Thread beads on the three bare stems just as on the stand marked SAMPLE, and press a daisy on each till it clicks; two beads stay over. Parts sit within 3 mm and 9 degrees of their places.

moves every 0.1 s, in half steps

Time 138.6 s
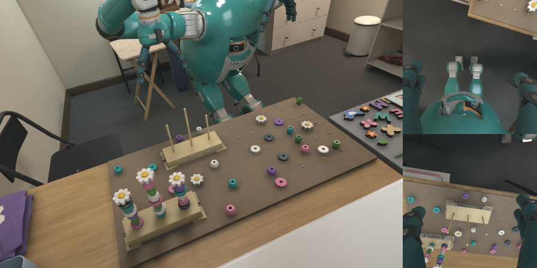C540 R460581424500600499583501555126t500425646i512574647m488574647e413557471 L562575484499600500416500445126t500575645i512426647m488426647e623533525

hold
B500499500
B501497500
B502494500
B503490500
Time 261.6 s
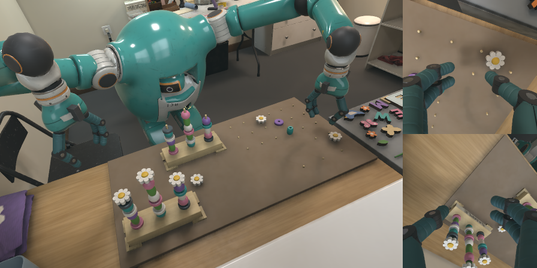C540 R422591350500600499540501591060t500461645i512538647m488538646e356554380 L583624402500600500562501421044t500531646i512470647m488470647e584558477

L535504467500466500500
L532506468499466498500
L529508472499466498500
L522510478499466498500
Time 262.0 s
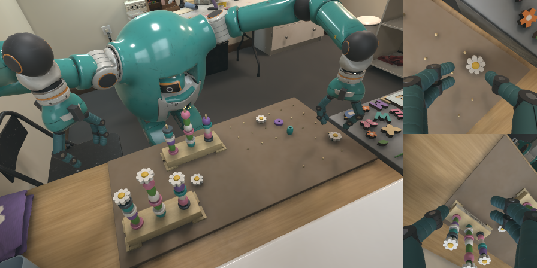C540 R422591350500600500540501591060t500461645i512538647m488538646e356554380 L590625395500600501580501440044t500531646i512470647m488470647e582560470

L516510484497466499500
L510510491498472501500
L505508496500478500500e496496495
hold
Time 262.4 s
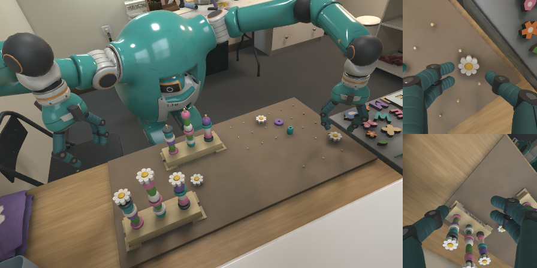C540 R422591350500600500540501591060t500461645i512538647m488538646e356554380 L592627393500600500590500456044t500531646i512470647m488470647e581561467

hold
L500500500500500500500
hold
L500504500
L500524500
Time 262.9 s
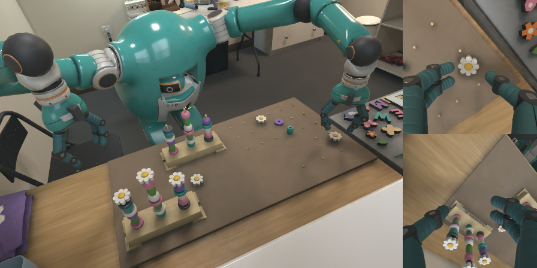C540 R422591350500600500540501591060t500461645i512538647m488538646e356554380 L592628393500600500590500456044t500531646i512470647m488470647e581561467

L498544501t500495500i500505500m500504500
L498546501t500494500i500506500m500505500
L500534500m500505500
L500518500t500495500i500505500m500505500
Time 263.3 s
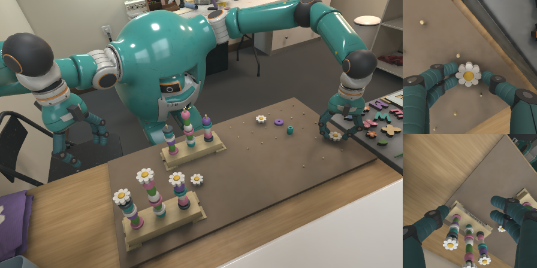C540 R422591350500600500540501591060t500461645i512538647m488538646e356554380 L592637394500600500590500456033t500525646i512476647m488475647e581565466

Lt500498500i500501500m500501500
L500500500t500491497i500507498m500506498
Lt500483494i500513496m500512496
L500498500t500482493i500514495m500513496
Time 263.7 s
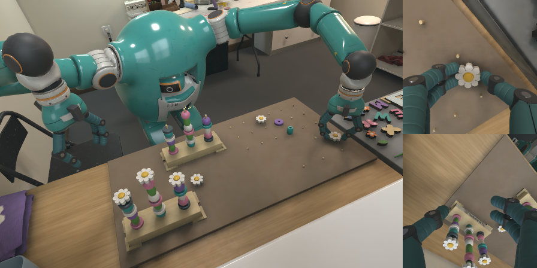C540 R422591350500600500540501591060t500461645i512538647m488538646e356554380 L592637394500600500590500456029t500523645i512478646m488476646e581565466

L500484500500508500500i500513496m500513496
L496468501500518500500t500485494
L479452501500528500500t500488496i500510497m500511497
L461442502500534500500t500490497i500508498m500509498
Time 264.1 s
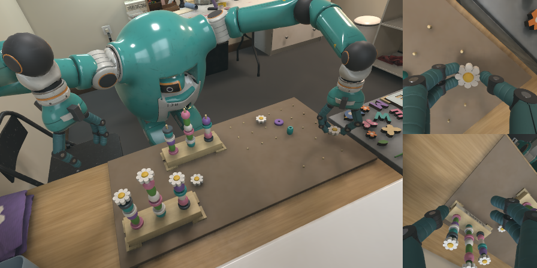C540 R422591350500600500540501591060t500461645i512538647m488538646e356554380 L589629394500600500582500443029t500522645i512478646m488476646e581562467

L438438504500536500500
L422440505500536500500
L411446506500536500500
L407452506501536502500t500488496i500510497m500510497e489466497
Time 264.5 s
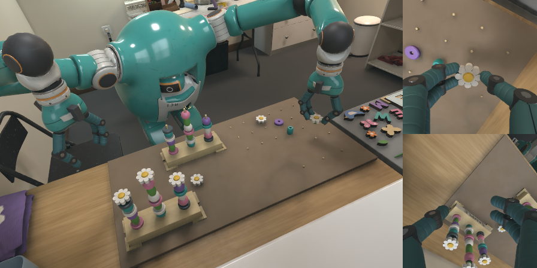C540 R422591350500600500540500591060t500461645i512538647m488538646e356554380 L572617395500600499563499423029t500523645i512477646m488476646e581556469

L405456506503536501500e485470488
L403458505502536499500e484474484
L403462505500536500500
L403464505501536502500
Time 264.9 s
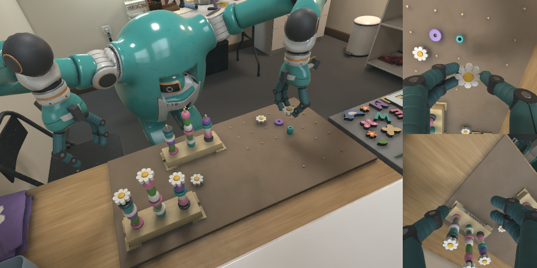C540 R422591350500600500540501591060t500461645i512538647m488538646e356554380 L551608396501600500540499408029t500523645i512478646m488476646e577550466

L401466505501536502500
L401468505501536502500
L399470506501536502500
L399472506500536500500e461474460
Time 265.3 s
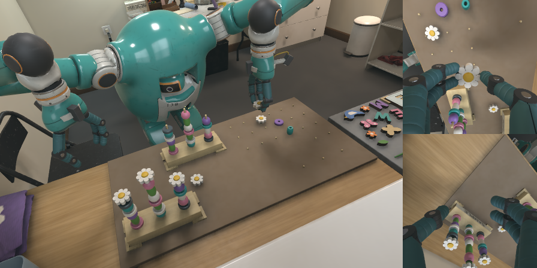C540 R422591350500600500540501591060t500461645i512538647m488538646e356554380 L529601397500600500514500401029t500523645i512478646m488476646e572546459

L399474506500536500500
L399476506500536500500
L398478504503536501500
L398482504501536502500
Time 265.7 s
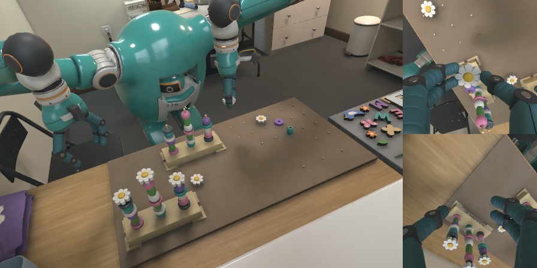C540 R422591350500600500540501591060t500461645i512538647m488538646e356554380 L506596398500600500487500401029t500523645i512478646m488476646e562541450

L401490505500536500500
L410498507500536500500
L436508504501530502500
L465514501501522502500
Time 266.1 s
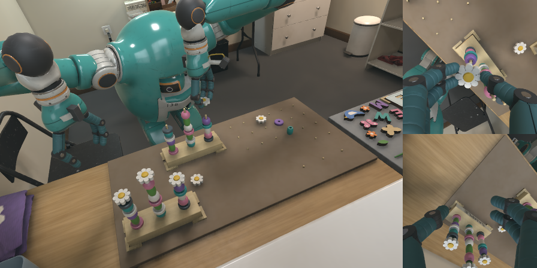C540 R422591350500600500540501591060t500461645i512538647m488538646e356554380 L490596399500600500463500407029t500523645i512478646m488476646e552540441

L487512500500512500500e492500494
L496504499
hold
hold
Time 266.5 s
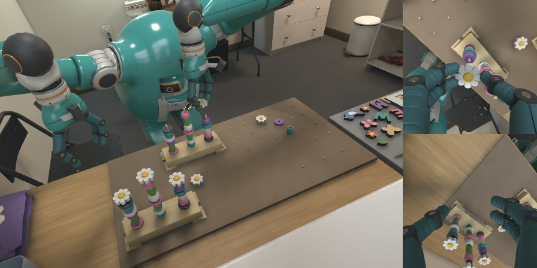C540 R422591350500600500540501591060t500461645i512538647m488538646e356555380 L488597399500600500460500408029t500523645i512478646m488476646e550540440

L509516497
L515530493
L511530494
L503524497
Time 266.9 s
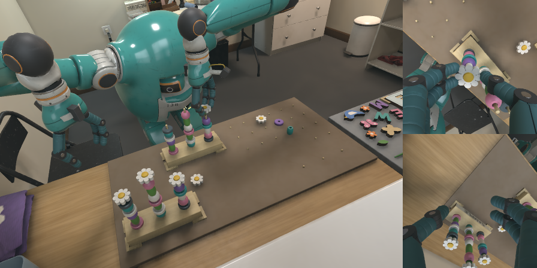C540 R422591350500600500540501591060t500461645i512538647m488538646e356555380 L491602398500600500460500408029t500523645i512478646m488476646e552543440

L500520500
L500516500t500491497i500507498m500508498
L500512500t500497499i500503499m500503499
L500510500t500501500i500499500m500499500
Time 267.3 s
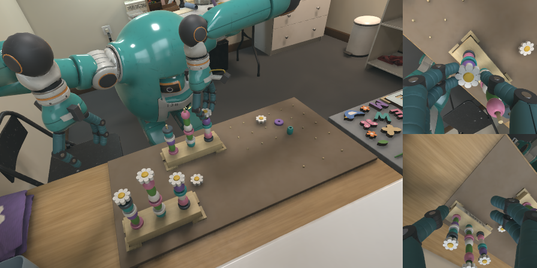C540 R422591350500600500540501591060t500461645i512538647m488538646e356555380 L491605398500600500460500408030t500524645i512477646m488476646e552544439

Lt500502500i500498500m500498500
Lt500503500i500497500m500497500
Li500497500m500497500
hold
Lt500502500m500500501
L500498500t500500501i500501500m500499500
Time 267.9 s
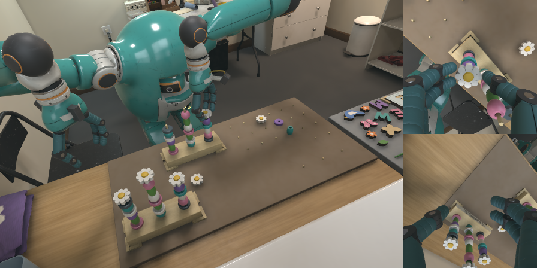C540 R422591350500600500540501591060t500461645i512538647m488538646e356555380 L491606398500600500460500408037t500527645i512473647m488472646e552545439

L501486502t500499500i500501500m500502500
L501474502t500496500i500504500m500505500
L500480500t500494500i500505500m500510500
Li500505500m500505500
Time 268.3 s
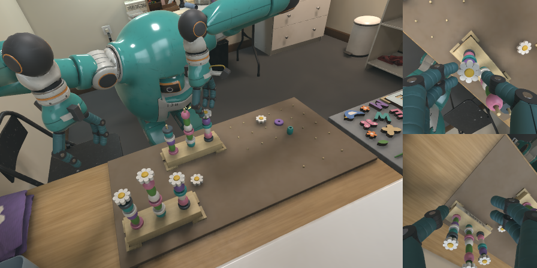C540 R422591350500600500540501591060t500461645i512538647m488538646e356555380 L491602398500600500460500408031t500524646i512476647m488477647e552543440

Lt500495500i500505500m500505500
Lt500499500i500501500m500501500
Lt500493498i500504499m500506499
Lt500498500i500502500m500502500
